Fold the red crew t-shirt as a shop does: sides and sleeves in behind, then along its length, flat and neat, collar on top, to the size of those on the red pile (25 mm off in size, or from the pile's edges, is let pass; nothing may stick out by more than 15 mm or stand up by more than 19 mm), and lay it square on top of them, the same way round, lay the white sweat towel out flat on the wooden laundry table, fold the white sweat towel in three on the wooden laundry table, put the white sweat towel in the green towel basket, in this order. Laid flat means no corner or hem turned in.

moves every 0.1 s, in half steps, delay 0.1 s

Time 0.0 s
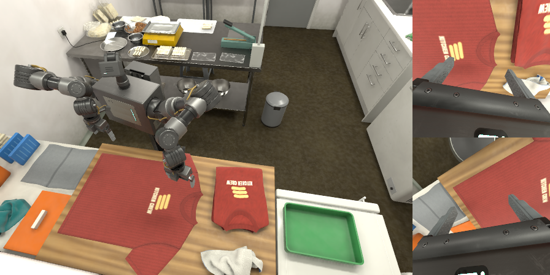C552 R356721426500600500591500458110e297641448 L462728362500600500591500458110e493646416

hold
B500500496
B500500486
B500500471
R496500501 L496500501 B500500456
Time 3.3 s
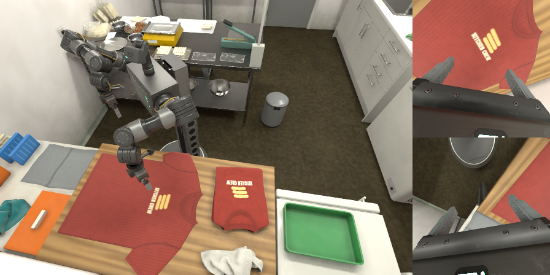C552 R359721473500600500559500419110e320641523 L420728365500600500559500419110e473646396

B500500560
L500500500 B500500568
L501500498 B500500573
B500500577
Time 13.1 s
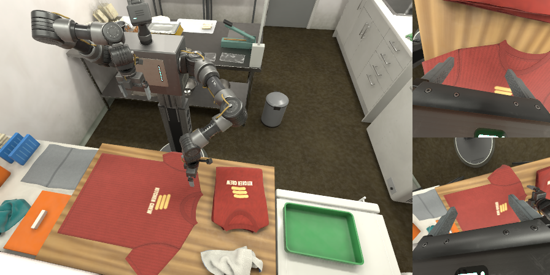C552 R411671445500600500598500481110e348591453 L474761385500600500482500402110e523663409

R497502490501514498500
R495504483499522496500
R493508478500532494500
R491510473501540492500
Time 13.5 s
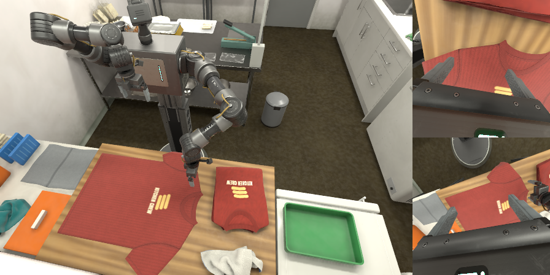C552 R410672443502600500595498470110e347592452 L474761386500600500482500402110e523663409

R487512466503548492500e473516486
R485514460503554491500
R481516457503562491500
R478522454504570489500
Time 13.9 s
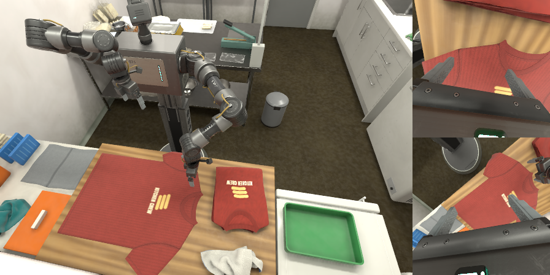C552 R408674436508600500579494439110e341596449 L474761386500600500482500402110e523663409

R474526448506578489500e457534482
R467532443509584488500e455538484
R463536444510588489500e453542483
R457540442512592490500e449546484
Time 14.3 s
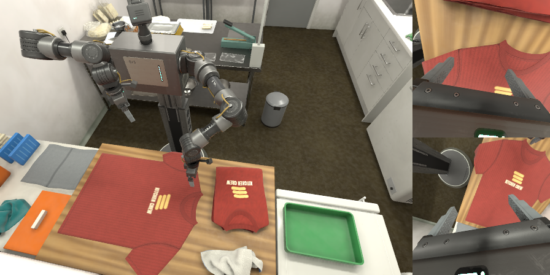C552 R402680425515599499535493407110e333603445 L474761385500600500482500402110e523663409

R451548442514598490500e449550484
R445554442516602491500e445554487
R439562446516606491500e445558488
R432568448518608492500e443560492
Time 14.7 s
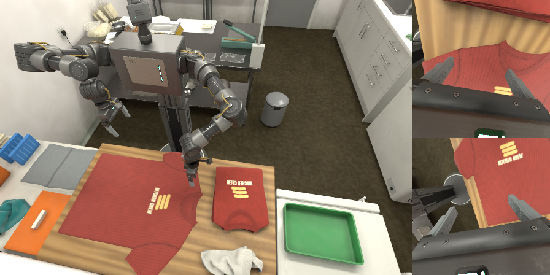C552 R392690414521598497468504405110e323613442 L474761385500600500482500402110e523663409

R426572452520610492500e444562497
R421578459522610493500e445564499
R417582466521612495500e448564502
R414586473520612497500e449564505
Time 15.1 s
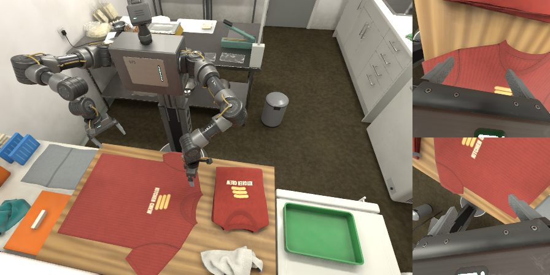C552 R378705404522597494413518454110e312626441 L474761385500600500482500402110e523663409

R411590481520610499500e452562508
R410590489520606499500e455558512
R410590497519602500500e456556516
R409588505518600502500e457556519
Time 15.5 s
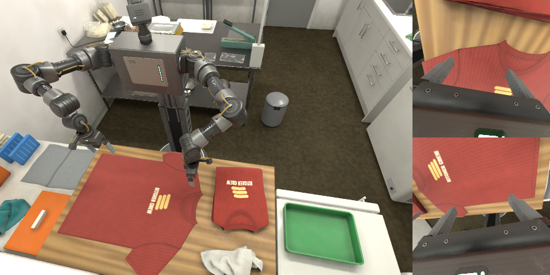C552 R360723401519598493406520529110e302638442 L474761385500600500482500402110e523663409

R412586513518596504500e462558518
R415582518515590505500e463550521
R420578522513584505500e467546522
R425572526511578506500e471538521
